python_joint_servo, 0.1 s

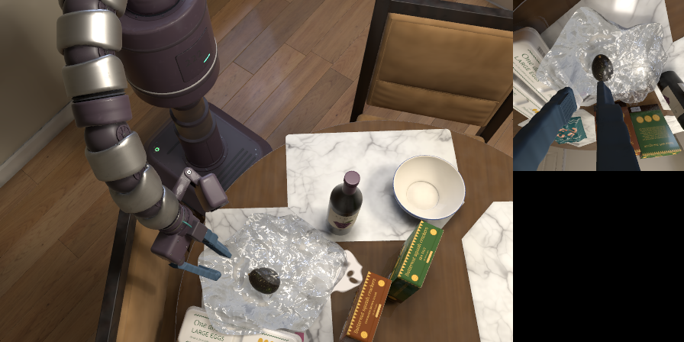R joints 21 18 22 16 1 15 -77, 563 -378 200, 39 13 -91, -27 96 3, 35. Torso joints 297. Camera 847 -491 1229, -31 28 -91, 77 63 -7
arm.servo_j([0.371, 0.323, 0.391, 0.288, 0.010, 0.266, -1.345])
arm.gripper.move(0.035)
torso.move(0.297)

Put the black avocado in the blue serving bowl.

arm.servo_j([0.252, 0.362, 0.476, 0.261, 0.163, 0.259, -1.585])
